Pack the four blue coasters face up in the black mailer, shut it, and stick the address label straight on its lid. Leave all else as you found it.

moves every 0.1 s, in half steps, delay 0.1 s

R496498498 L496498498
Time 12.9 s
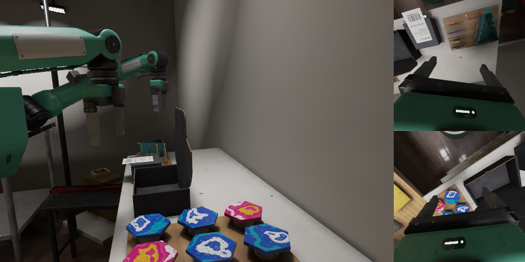C509 R446529402500600500516500599110e395487325 L460523529500600500516500599110e381482577

hold
R496500504503502499500
R494500513508504502500
R490500520512506504500e500500500
R487500527516510504500e498496499
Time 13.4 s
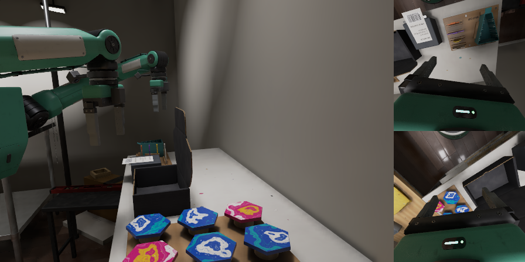C509 R446529403500600501517499599110e395488325 L459523529500600500516500599110e381482577

R484500537521512506500e497498496
R480498546527516509500e497498496
R476494553530520511500e497498496
R473490558533524514500e497500496
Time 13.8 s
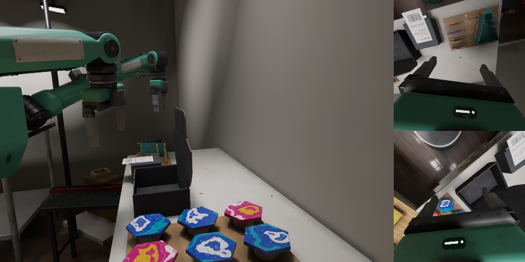C509 R443529410496599516525486596110e394486324 L459523529500600500516500599110e381482577

R473484563536528518500e496502494
R472476569540532522500e495500493
R473466572544536529500e495498493
R476458571546542534500e494500490
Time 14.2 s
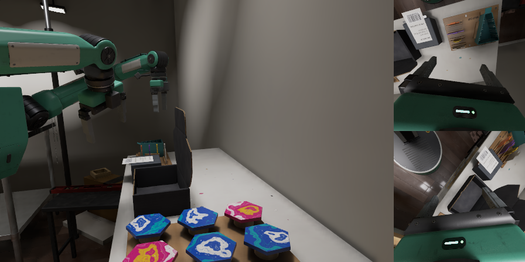C509 R437526426490588545550465579110e393486323 L460523529500600500516500599110e381482577

R481450569545546540500e494500490
R488440565547550546500e494500490
R498434557548552553500e492500489
R510430547548556560500e492500489
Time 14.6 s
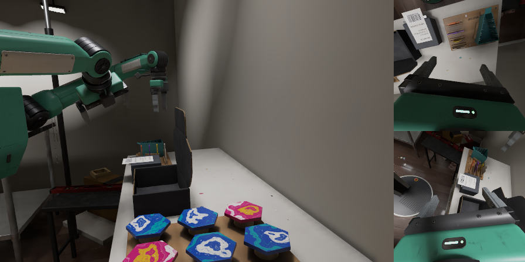C509 R434516442488564576583464543110e391484321 L459523529500600500516500599110e381482577

R526428538550560565500e491500487
R538432523550560570500e491500487
R554442504548562575500e489500486
R566454488548564580500e492502489
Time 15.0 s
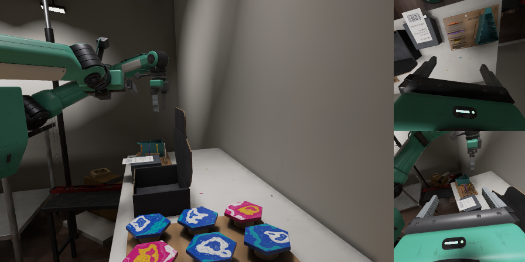C509 R438502450501533594600498500110e388483318 L459523529500600500516500599110e381482577

R577468471547566581500
R584484452548568584500
R586500431550572588500
R584516412552574588500
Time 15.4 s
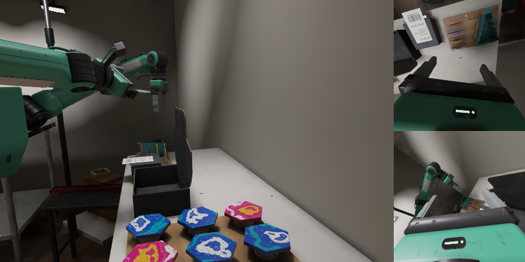C509 R456494445542509590563569464110e386482315 L459523529500600500516500599110e381482577

R577528395554576589500e487504482
R565540383555576588500e486508479
R545548377557576584500e485506481
R527552375557576579500e483504480
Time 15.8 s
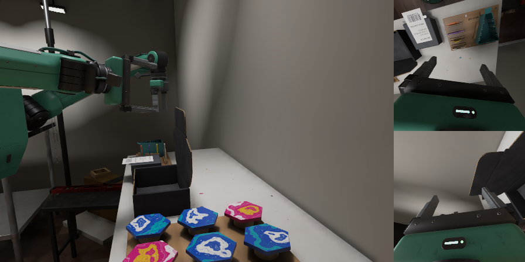C509 R474501423577521560485598486110e382482311 L459523529500600500516500599110e381482577

R503554381554576576500
R483556386550576574500
R465554395547574572500
R448550403544572569500
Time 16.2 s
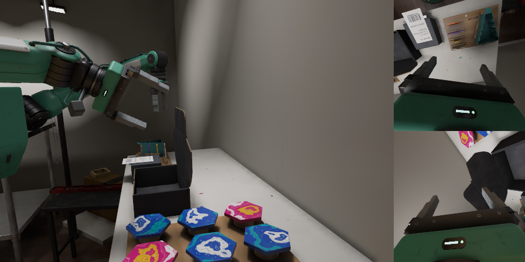C509 R476512400583547530444573539110e378484306 L459523529500600500516500599110e381482577

R434542413536568563500e482514478
R427534423529564559500e486518479
R424524433524560555500e486512484
R423514444518554549500e487512485
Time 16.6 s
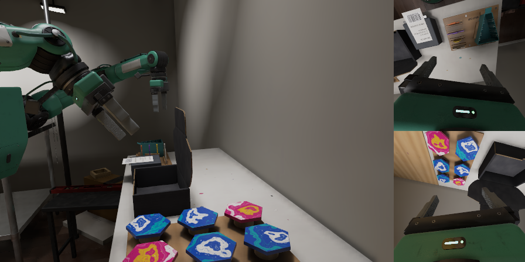C509 R462524377557582508457521588110e373486300 L459523529500600500516500599110e381482577

R424506451514548545500e490510488
R427502457510542538500e488508488
R432498462507536535500e490512488 L498498499
R440494468505530531500e493510492
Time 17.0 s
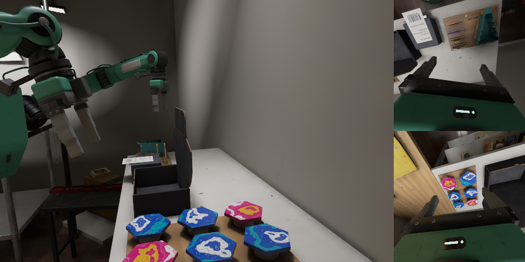C509 R447526368531595502486502599110e369488296 L459523529500600500516500599110e381482577

R449492472503526526500e494506495
R455488478500520522500e496504496
R464490482500516518500e497504496
R473494487500512513500e499506497
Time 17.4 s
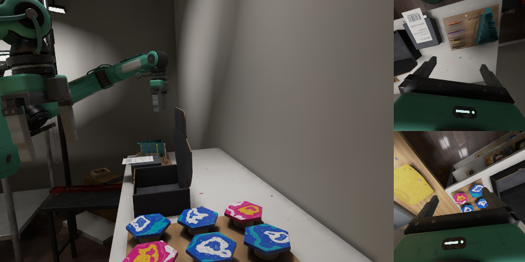C509 R434525360507600500510499600110e367490294 L460523529500600500516500599110e381482577

R480494490500508509500
R489496495
hold
hold
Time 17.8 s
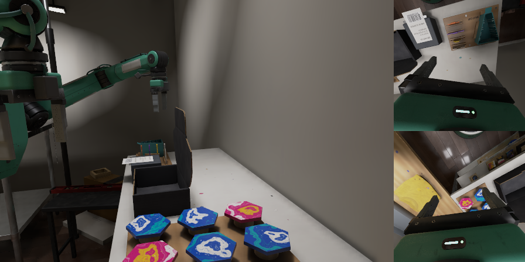C509 R430524358500600500517500599110e366490294 L460523529500600500516500599110e381482577

hold
hold
hold
R496496498
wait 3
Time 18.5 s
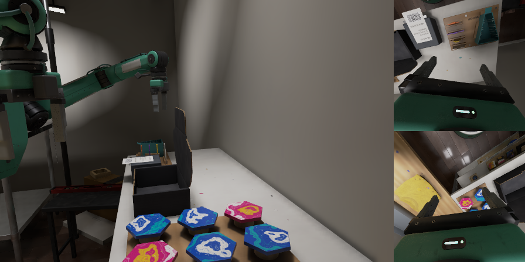C509 R430523358500600500517500599110e366490294 L460523529500600500516500599110e381482577

B500498503
B502490513
B504478528
B506465543
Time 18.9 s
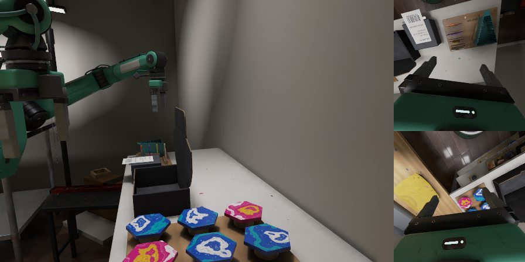C509 R432523359500600500514500599110e368490293 L457523531500600499513501599110e379482577

R497502492 B508456555
B510449564
B511447567
B511449565
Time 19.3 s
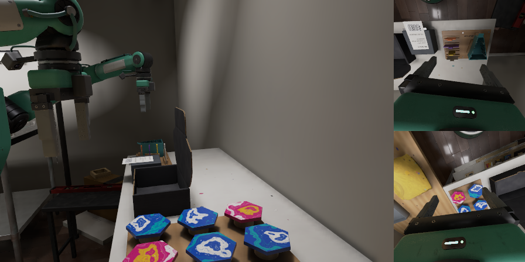C509 R445524361500600500496500600110e392490286 L440523534500600500495500600110e357482568

B510454560
B508460551
B505471537
B503484521
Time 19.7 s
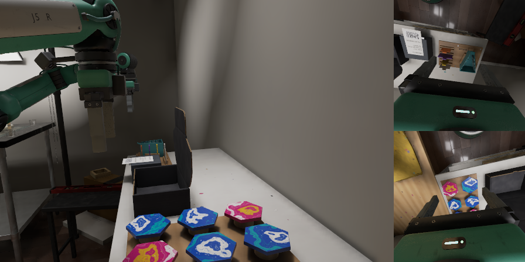C509 R458524366500600500479500598110e420490283 L423523536500600500478500598110e334482554

hold
hold
hold
hold
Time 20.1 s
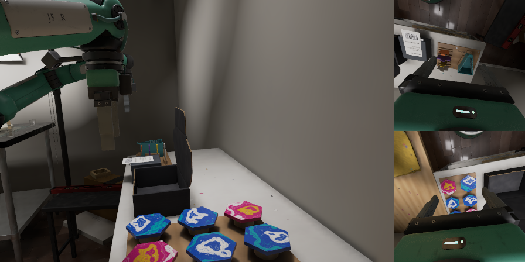C509 R459524368500600500477500597110e426490284 L421523537500600500476500597110e330482551

hold
hold
hold
hold
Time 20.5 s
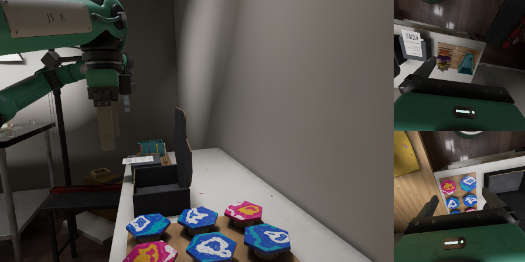C509 R459524368500600500477500597110e426490284 L421523537500600500476500597110e330482551

R504522506501500498494 L518502478499516497494
R513546513501500494500 L540504455497534496500
R522566520501500494500 L555506443496542494500
R523578525502500492500 L558506437496546494500e557484479
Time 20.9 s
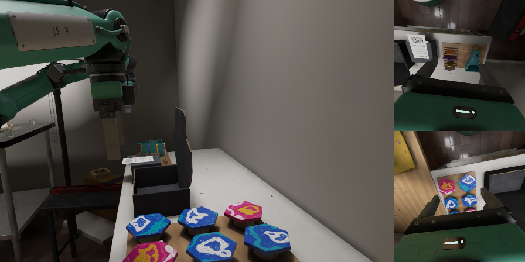C509 R461529370502600500477500597104e427492284 L425524532501600499489501599104e334481550

R522584527503500490500 L558506437496548494500e561484477
R521582526503500490500 L556504436496548494500e562488475
R521580526504502493500 L556506436496548494500e562494475
R523578525504502493500 L558506437495548493500e563498473
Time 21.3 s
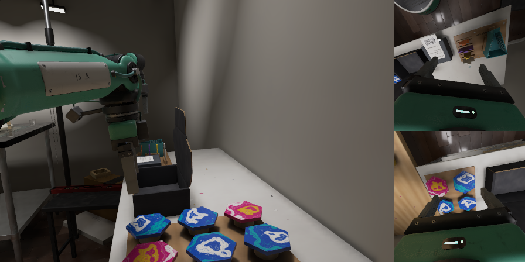C509 R467549376509600502477500597104e430499287 L440526517505600495529504596104e346478545

R519566521502500492500 L558506437495546493500
R512548517501500494500 L555506438497546492500
R504524509502500496500 L555506438497548492500
L555506438495548493500e568506462
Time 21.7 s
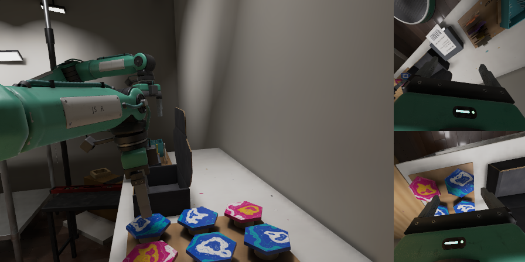C509 R470562381513599503478500597104e433505291 L452527505507599490558504581104e360478540

L556506436495546493500e567508460
R499498497 L556506436496546494500e567512455
L555508438496546494500e568516453
L554506440496546494500e564518452
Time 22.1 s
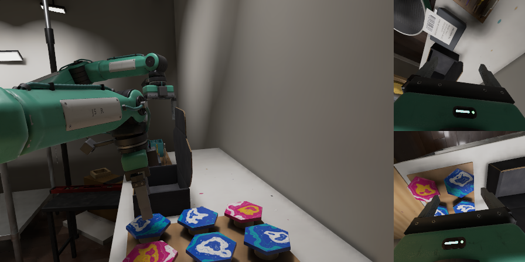C509 R471563381514599503478500597104e433506291 L467529490506599484586503551104e374480531

L549506446496542494500e560518452
L541504453496536494500e549516455
L522502473498522495500
L504500491
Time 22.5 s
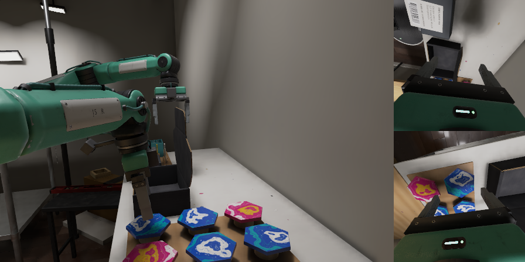C509 R471563381513599503478500597104e433506290 L477531479504598480597501523104e386483521

hold
hold
hold
hold
L497496501
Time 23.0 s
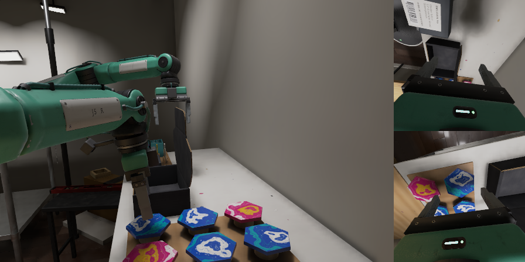C509 R471563381514599503478500597104e433506290 L478531479505598480597500522104e387483520

R497498501
L496496500
hold
hold
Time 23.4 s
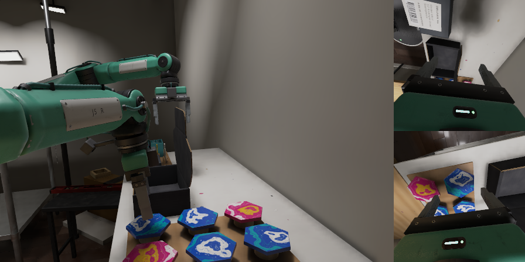C509 R471563381513599503478500597104e433506290 L477530479505598480597500522104e387483521

hold
R497528501500506500500e504504506
R498558504500510500500e508520511
R498562504e508526511
R497550501500502500500e505522507
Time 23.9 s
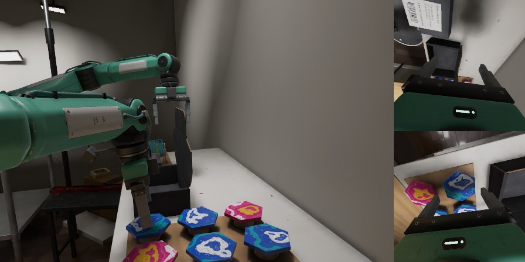C509 R471569381514599503481500598104e434508291 L477530479505598480597500523104e387483521

R497528501e504518504
hold
hold
hold
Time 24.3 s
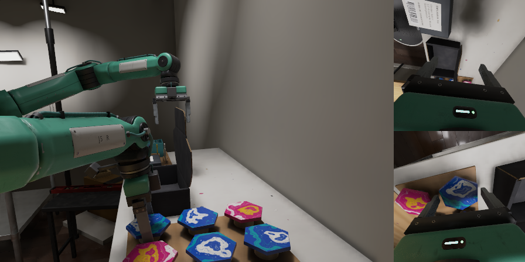C509 R471576381513599502482500598104e435511292 L478530479505598480597500522104e387483521

hold
hold
R497496501
hold
hold
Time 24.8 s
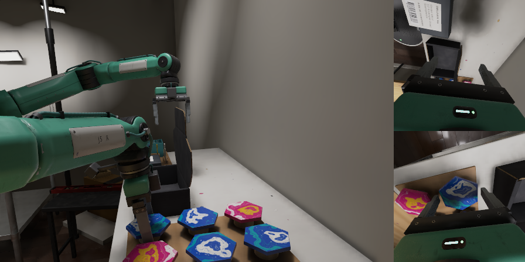C509 R471576381514599503482500598104e435511292 L477531479505598480597500523104e387483521

hold
R497498501500500500460
R497498501500500500460
R498498499500500500460
R498498499500500500490
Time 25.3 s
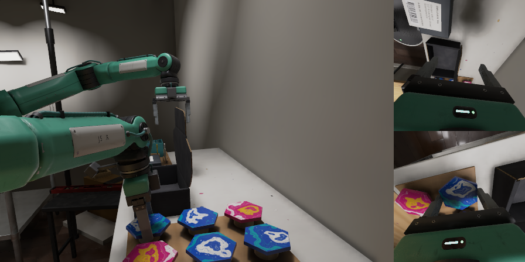C509 R470576382513599503482500598088e435511292 L477530479505598480597500523104e387483521

R498482499500500500490
R498456499501500498490
R497434510
R496422530
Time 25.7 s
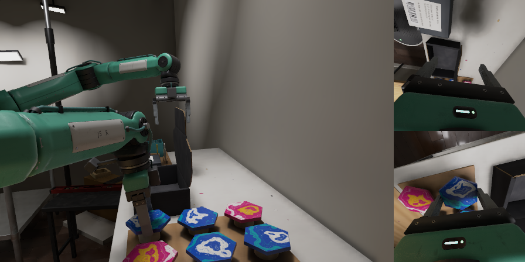C509 R471574381513599503482500598085e434509291 L477531479505598480597500523104e387483521

R497436555e521464557
R500468580497498501500
R499490596
R498498602500498500500
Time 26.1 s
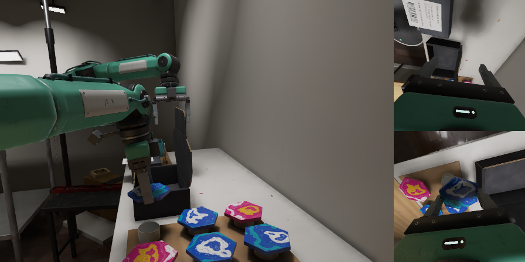C509 R470560393514599502482500598085e438503302 L477531479505598480597500523104e387483521

R498500599503496499500
R498498597e519500592
R498498597501498498500e514494598
R498498599
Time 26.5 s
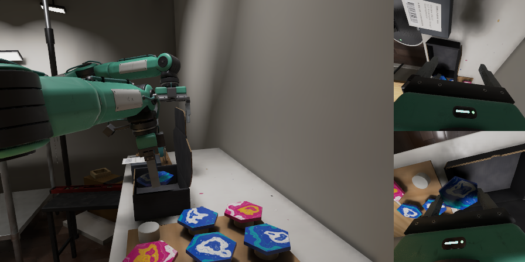C509 R471560412513599503480500598085e443503323 L477531479505598480597500522104e387483521

R498500589500496500500
R498500571
R497498546
R497496519
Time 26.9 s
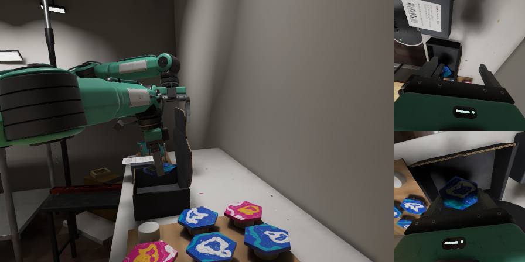C509 R470560435513599502478501597085e444503342 L477531479505598480597500523104e387483521

hold
hold
hold
hold
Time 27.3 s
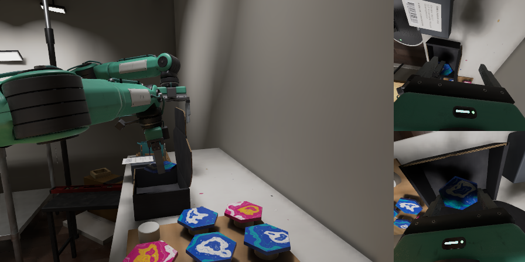C509 R470560438513599503478500597085e444503345 L477530479505598480597500522104e387483521

hold
R497500496
R498500495
hold
hold
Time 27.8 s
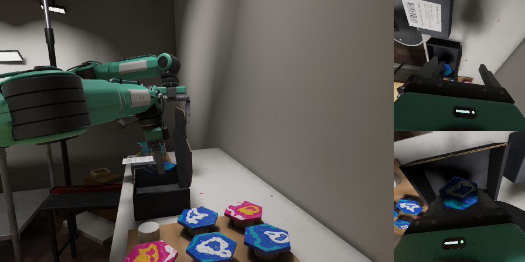C509 R470560437513599503478501597085e444503344 L477531479505598480597500523104e387483521

hold
R501528498
R503560499501500498500e504532502
R504582497e504538502
R502584496
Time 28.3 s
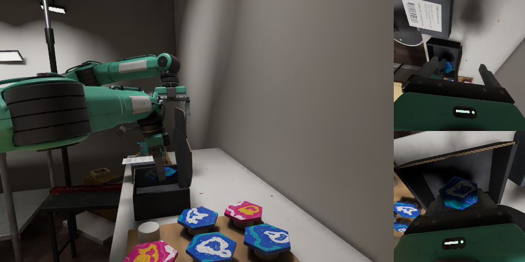C509 R471567437514599503478500597085e445506344 L477530479505598480597500523104e387483521

R501570498502500501500
R499548497
R499524497
hold
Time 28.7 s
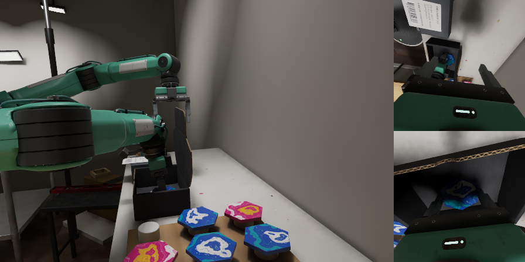C509 R471583437513599503478500597085e445515344 L477531479505598480597500522104e387483521

hold
hold
R498498499501500498519
hold
R497498496500500500500
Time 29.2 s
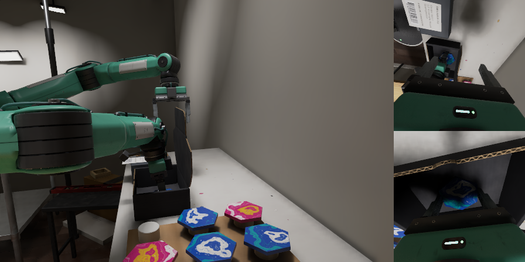C509 R471584437514599504478500597086e445515344 L477531479505598480597500523104e387483521

hold
R498482499
R498452499
R497422496e498462499
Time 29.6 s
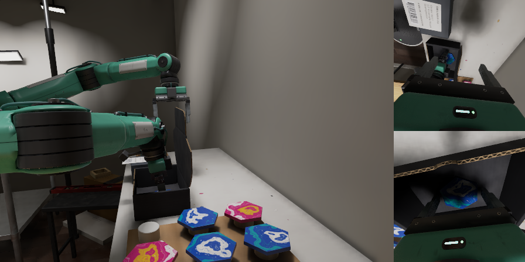C509 R471583437514599504478500597104e445515344 L477531479505598480597500523104e387483521

R498404495500498500500e496450498
R500412473501490498500e497458474
R506440438501480498500e498478436
R510468409501472498500e495490406
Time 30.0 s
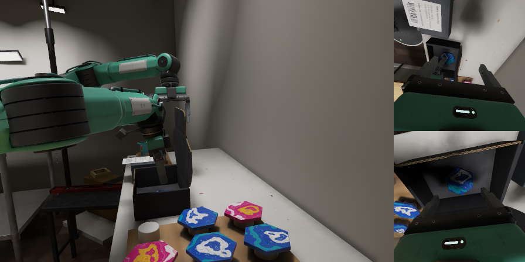C509 R471564435514599504474500597104e445505341 L477530479505598480597500522104e387483521

R511488396504466497500e492502395
R512496394504464497500
R512500394502464496500
R519500404502464496500
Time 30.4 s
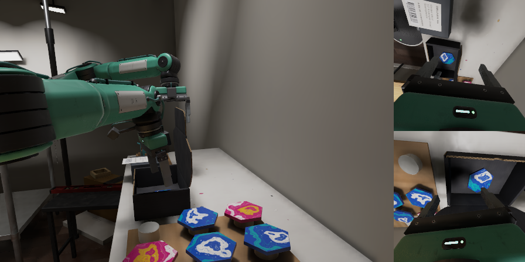C509 R474561416514599509455498589104e443504318 L477531479505598480597500522104e387483521

R527500415502460496500e478514427
R537500431502458496500e482512446
R546500452502458496500e487514467
R554500469503458495500e496514489
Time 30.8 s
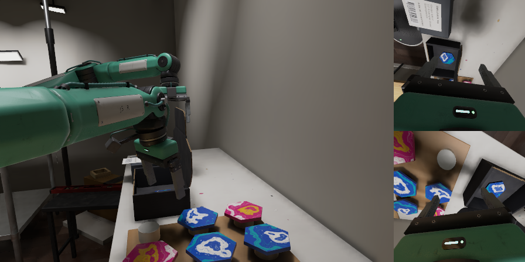C509 R479561396513598515430498572104e438507300 L477530479505598480597500523104e387483521

R558498478503456495500
R556500486503458495500
R555502489503460495500
R539500493502470496500
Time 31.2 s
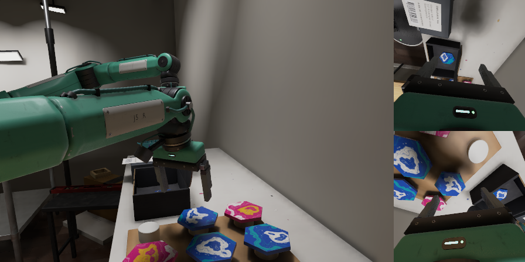C509 R492561389510597521411499545104e438511298 L477530479505598480597500523104e387483521

R516498495
hold
hold
hold
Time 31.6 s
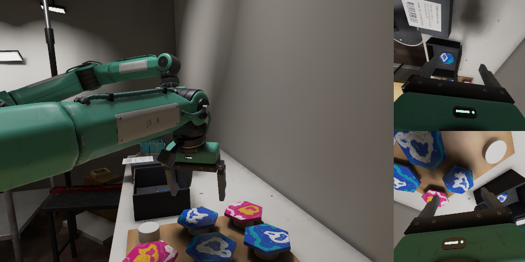C509 R499562388507597524404500529104e438512300 L477531479505598480597500522104e387483521

hold
R499498502
R498498504
hold
hold
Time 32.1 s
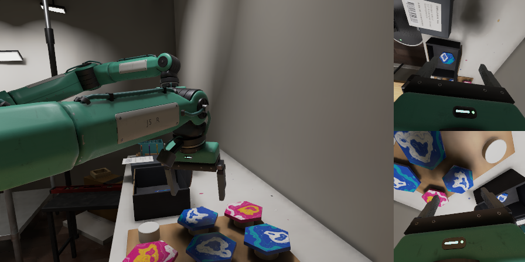C509 R499562388507597524404500530104e438512300 L477531479505598480597500523104e387483521

hold
R498516499498496499500
R497536496498492499500
R497550496500492500500
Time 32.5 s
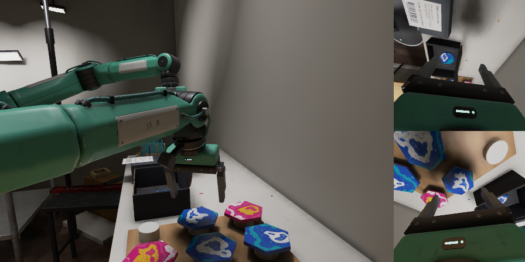C509 R499564388507597523404500528104e439513301 L477530479505598480597500523104e387483521

R497552496500494500500e504520506
R496546498
R497532501
R498516499
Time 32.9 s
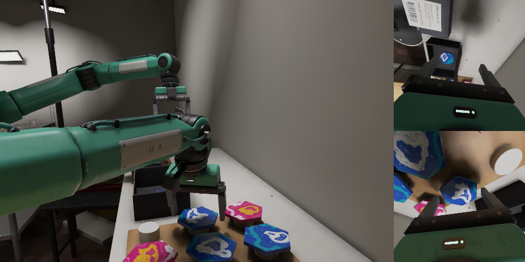C509 R499574388506597523403500524104e439517300 L477530479505598480597500522104e387483521

R498504499
hold
hold
R498496499500500500460
R498498499500500500460
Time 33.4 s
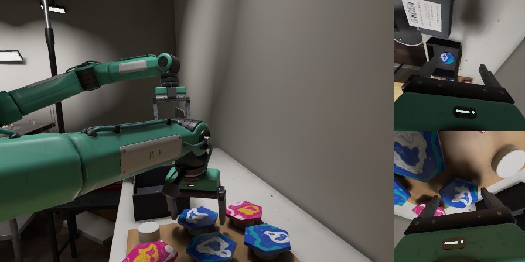C509 R498577388506597523403500524104e439518300 L477530479505598480597500523104e387483521

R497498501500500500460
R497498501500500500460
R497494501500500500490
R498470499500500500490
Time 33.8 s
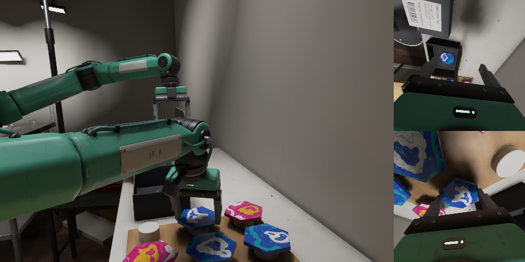C509 R498577388506597523403500524085e439518300 L477530479505598480597500523104e387483521

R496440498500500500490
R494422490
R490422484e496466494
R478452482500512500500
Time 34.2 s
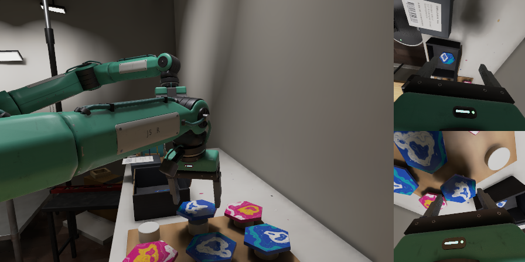C509 R498566387506597523403500524087e438514299 L477531479505598480597500522104e387483521

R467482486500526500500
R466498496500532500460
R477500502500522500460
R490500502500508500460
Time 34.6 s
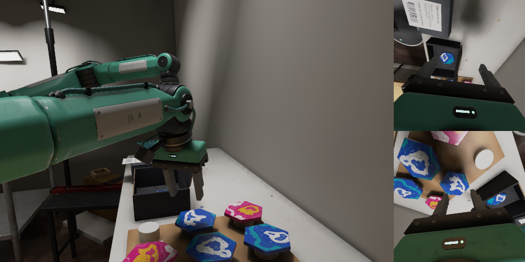C509 R493560384510597522408501540055e436510294 L477530479505598480597500523104e387483521

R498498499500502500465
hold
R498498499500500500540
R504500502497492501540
